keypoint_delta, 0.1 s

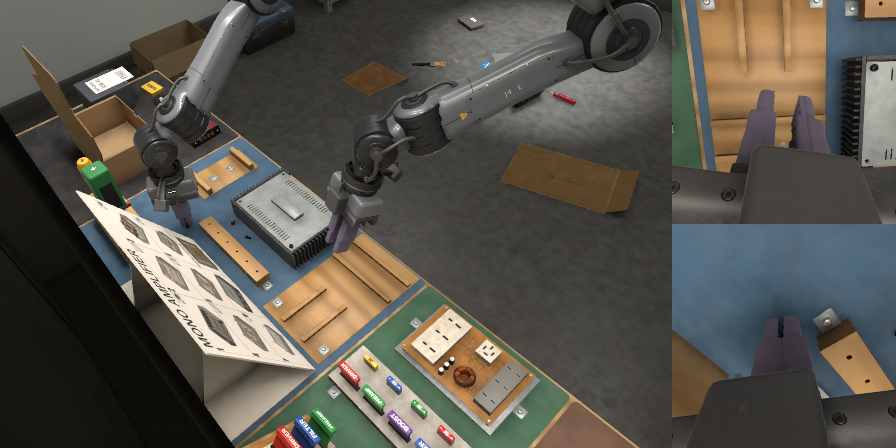R -390 842 782, 0 100 0, 97 0 25, 3. L -44 726 602, -34 92 -18, -49 -1 87, 17. Base. Camera 868, -5 75 66, 100 7 0

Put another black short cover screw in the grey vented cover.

R516482503513499494502499498 L493511542463479493459481491
